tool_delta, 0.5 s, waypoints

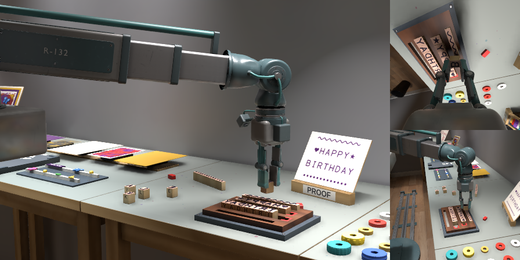R 161 299 1228, 0 100 0, 81 0 58, 21. Base. Camera 381, 0 15 99, 100 0 0

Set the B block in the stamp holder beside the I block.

R415458512500499468490 B500500500
